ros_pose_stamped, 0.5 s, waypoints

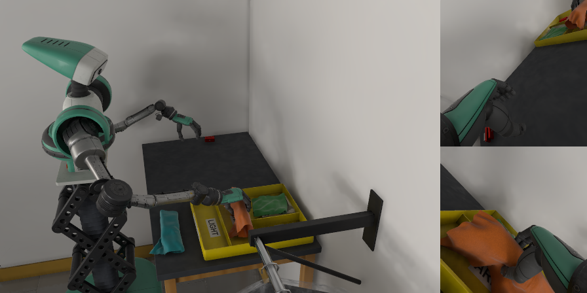R 587 -306 74, 48 2 -88, 85 25 47, 34, tips 19 12 124, 21 64 125, 4 57 127, -13 55 123, -28 56 109. L 462 271 122, 22 -9 -97, -90 37 -23, 66, tips 15 -6 124, 21 -88 125, 4 -88 125, -12 -88 122, -27 -90 109. Base. Camera 246 -1619 1069, 17 87 -47, 98 -20 -3
right_pose: {position: {x: 0.5870, y: -0.3060, z: 0.0736}, orientation: {x: 0.592, y: 0.767, z: 0.162, w: 0.189}}
right_gripper: {position: 0.0335}
right_thumb: {thumb_x: 0.0188, thumb_y: 0.0119, thumb_z: 0.1243}
right_index: {index_x: 0.0208, index_y: 0.0643, index_z: 0.1251}
right_middle: {middle_x: 0.0041, middle_y: 0.0566, middle_z: 0.1273}
right_ring: {ring_x: -0.0134, ring_y: 0.0555, ring_z: 0.1233}
right_little: {little_x: -0.0284, little_y: 0.0559, little_z: 0.1093}
left_pose: {position: {x: 0.4618, y: 0.2714, z: 0.1218}, orientation: {x: -0.550, y: 0.827, z: -0.098, w: 0.065}}
left_gripper: {position: 0.0664}
left_thumb: {thumb_x: 0.0149, thumb_y: -0.0062, thumb_z: 0.1244}
left_index: {index_x: 0.0212, index_y: -0.0875, index_z: 0.1252}
left_middle: {middle_x: 0.0038, middle_y: -0.0877, middle_z: 0.1250}
left_ring: {ring_x: -0.0125, ring_y: -0.0879, ring_z: 0.1217}
left_little: {little_x: -0.0274, little_y: -0.0899, little_z: 0.1090}
base: {forward: 0.0000, left: 0.0000, turn_left: 0.000}

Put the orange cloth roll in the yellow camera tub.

right_pose: {position: {x: 0.5598, y: -0.3061, z: 0.0741}, orientation: {x: 0.592, y: 0.767, z: 0.161, w: 0.189}}
right_gripper: {position: 0.0188}
right_thumb: {thumb_x: 0.0163, thumb_y: 0.0360, thumb_z: 0.1213}
right_index: {index_x: 0.0206, index_y: 0.0554, index_z: 0.1227}
right_middle: {middle_x: 0.0047, middle_y: 0.0465, middle_z: 0.1226}
right_ring: {ring_x: -0.0125, ring_y: 0.0500, ring_z: 0.1213}
right_little: {little_x: -0.0270, little_y: 0.0549, little_z: 0.1094}
left_pose: {position: {x: 0.4614, y: 0.2717, z: 0.1219}, orientation: {x: -0.550, y: 0.827, z: -0.099, w: 0.065}}
left_gripper: {position: 0.0666}
left_thumb: {thumb_x: 0.0149, thumb_y: -0.0059, thumb_z: 0.1244}
left_index: {index_x: 0.0213, index_y: -0.0874, index_z: 0.1251}
left_ring: {ring_x: -0.0125, ring_y: -0.0880, ring_z: 0.1217}
base: {forward: -0.0001, left: 0.0002, turn_left: 0.000}
